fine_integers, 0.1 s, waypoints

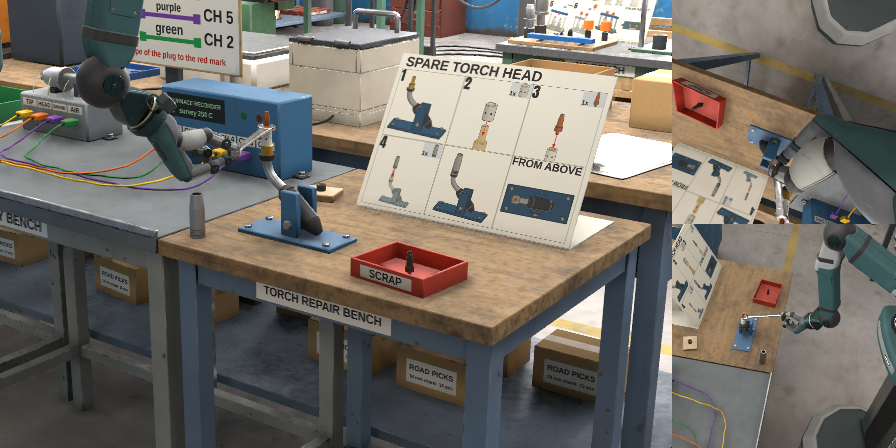R 453 -251 170, 81 -58 -7, 1 14 -99, 0, tips 18 38 123, 18 46 123, 6 45 63. Base. Camera -998 -1064 582, 87 38 -30, 40 -92 1
45304,-25081,16987,-7752,17363,-15176,0,1839,3767,12265,1753,4638,12340,630,4523,6271,0,0,0

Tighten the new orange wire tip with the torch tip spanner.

45267,-21556,16938,-8257,16937,-14722,0,2139,6567,10965,2349,1937,10581,632,4434,6262,31,0,14
